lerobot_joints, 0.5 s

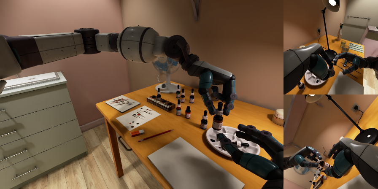R joints 28 18 6 127 65 -40 54, 659 -159 144, 34 94 -1, 94 -34 1, 46, tips 22 24 153, 34 91 154, 9 91 154. L joints 129 38 -99 104 110 -36 25, 690 -96 190, -39 -43 -82, -73 68 0, 5, tips 21 -40 153, 25 -74 155, 9 -56 78. Torso joints 316. Base. Camera 306 -256 410, 50 77 -40, 82 -57 -7
{"right_j1.pos": 28.5, "right_j2.pos": 18.2, "right_j3.pos": 6.0, "right_j4.pos": 127.1, "right_j5.pos": 64.8, "right_j6.pos": -39.6, "right_j7.pos": 53.6, "right_grip.pos": 39, "right_thumb_x.pos": 21.5, "right_thumb_y.pos": 24.4, "right_thumb_z.pos": 153.1, "right_index_x.pos": 33.8, "right_index_y.pos": 90.8, "right_index_z.pos": 154.3, "right_middle_x.pos": 8.9, "right_middle_y.pos": 91.4, "right_middle_z.pos": 154.3, "left_j1.pos": 129.0, "left_j2.pos": 37.7, "left_j3.pos": -98.6, "left_j4.pos": 104.1, "left_j5.pos": 110.3, "left_j6.pos": -36.3, "left_j7.pos": 25.3, "left_grip.pos": 4, "left_thumb_x.pos": 21.1, "left_thumb_y.pos": -39.7, "left_thumb_z.pos": 152.8, "left_index_x.pos": 24.5, "left_index_y.pos": -74.0, "left_index_z.pos": 154.9, "left_middle_x.pos": 8.9, "left_middle_y.pos": -56.3, "left_middle_z.pos": 78.3, "t1.pos": 316.0, "forward.pos": 0.0, "left.pos": 0.0, "turn_left.pos": 0.0}

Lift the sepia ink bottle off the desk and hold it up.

{"right_j1.pos": 28.4, "right_j2.pos": 18.2, "right_j3.pos": 6.1, "right_j4.pos": 127.1, "right_j5.pos": 64.9, "right_j6.pos": -39.6, "right_j7.pos": 53.5, "right_grip.pos": 39, "right_thumb_x.pos": 21.2, "right_thumb_y.pos": 24.6, "right_thumb_z.pos": 153.2, "right_index_x.pos": 33.8, "right_index_y.pos": 91.1, "right_index_z.pos": 155.0, "right_middle_x.pos": 8.9, "right_middle_y.pos": 91.5, "right_middle_z.pos": 154.2, "left_j1.pos": 128.4, "left_j2.pos": 36.5, "left_j3.pos": -97.7, "left_j4.pos": 104.5, "left_j5.pos": 110.6, "left_j6.pos": -36.5, "left_j7.pos": 24.8, "left_grip.pos": 0, "left_thumb_x.pos": 23.3, "left_thumb_y.pos": -53.3, "left_thumb_z.pos": 149.1, "left_index_x.pos": 26.4, "left_index_y.pos": -60.3, "left_index_z.pos": 150.1, "left_middle_x.pos": 8.9, "left_middle_y.pos": -56.3, "left_middle_z.pos": 78.2, "t1.pos": 316.0, "forward.pos": 0.1, "left.pos": 0.1, "turn_left.pos": 0.0}
